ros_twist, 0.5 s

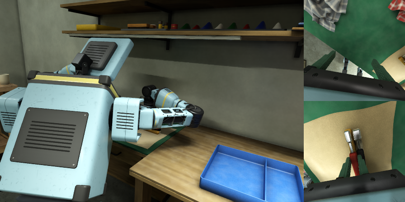R 424 -290 52, 0 0 -100, 89 -46 0, 21. L 476 81 169, 0 0 -100, 0 -100 0, 110. Base. Camera -710 -414 513, 96 9 -27, 11 -99 5

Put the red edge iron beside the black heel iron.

right_twist: {linear: {x: -0.002, y: 0.001, z: -0.006}, angular: {x: 0.00, y: 0.00, z: 0.00}}
right_gripper: {position: 0.009}
left_twist: {linear: {x: 0.000, y: 0.000, z: 0.000}, angular: {x: 0.00, y: 0.00, z: 0.00}}
left_gripper: {position: 0.110}
cmd_vel: {linear: {x: 0.000, y: 0.000}, angular: {z: 0.000}}
